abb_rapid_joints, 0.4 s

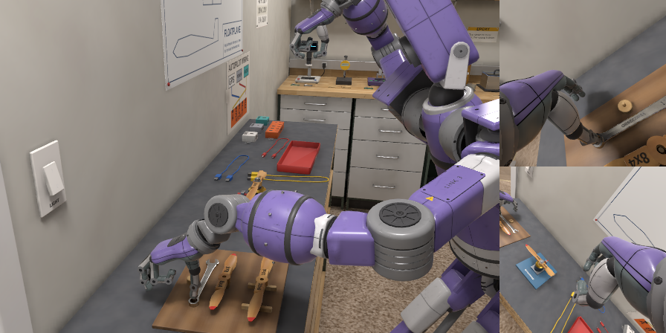R joints 69 109 12 116 115 -96 28, 306 -359 419, 0 0 -100, 100 0 0, 11, tips 18 28 106, 18 66 108, 6 44 74, -10 40 66. L joints 101 35 -81 75 59 -47 28, 682 133 41, 9 -4 -99, -94 33 -10, 75, tips 15 -2 125, 23 -92 126, 6 -92 125, -10 -40 66. Torso joints 419. Base. Camera 623 916 583, -11 -93 -35, -99 12 1
T_ROB_R: MoveAbsJ [68.7,109.2,12.1,115.6,114.6,-96.3,28.2], vmax, fine, tool0;
T_ROB_R: g_MoveTo 11.2;
T_ROB_R: Set_thumb [17.7,28.3,106.1];
T_ROB_R: Set_index [17.6,65.5,107.6];
T_ROB_R: Set_middle [6.4,43.6,74.2];
T_ROB_R: Set_ring [-10.1,40.4,66.3];
T_ROB_L: MoveAbsJ [100.7,35.1,-80.5,75.0,58.7,-46.9,27.8], vmax, fine, tool0;
T_ROB_L: g_MoveTo 74.8;
T_ROB_L: Set_thumb [14.6,-2.0,124.8];
T_ROB_L: Set_index [23.4,-91.8,125.7];
T_ROB_L: Set_middle [6.1,-91.7,125.3];
T_ROB_L: Set_ring [-10.0,-40.1,65.7];
Set_torso [418.6];
Set_base [0.0,0.0,0.0];

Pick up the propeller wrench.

T_ROB_R: g_MoveTo 11.0;
T_ROB_R: Set_thumb [17.6,28.2,106.1];
T_ROB_R: Set_index [17.5,65.9,107.1];
T_ROB_R: Set_middle [6.3,43.6,74.3];
T_ROB_R: Set_ring [-10.1,40.7,65.8];
T_ROB_L: MoveAbsJ [99.7,34.9,-80.6,74.6,57.7,-45.7,28.1], vmax, fine, tool0;
T_ROB_L: g_MoveTo 75.2;
T_ROB_L: Set_thumb [14.5,-2.0,124.8];
T_ROB_L: Set_index [23.4,-91.9,125.7];
T_ROB_L: Set_middle [6.8,-92.0,125.3];
T_ROB_L: Set_ring [-10.0,-40.1,65.6];
Set_base [0.0,0.3,0.0];
